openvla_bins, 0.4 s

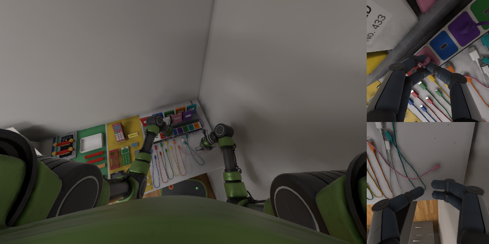R 139 172 870, 0 47 88, 95 -27 14, 13, tips 0 -15 130, 12 14 131, -12 14 131. L -108 88 976, -3 25 97, 87 48 -10, 0, tips 0 3 141, 12 -10 147, -12 7 141. Base. Head 3 62. Camera 953, 0 -47 -88

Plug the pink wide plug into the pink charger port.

128 128 128 128 128 128 25 128 128 128 128 128 128 128 128 128 129 125 122 128 128 128 0 128 128 128 128 128 128 128 128 128 128 128 128 128 128
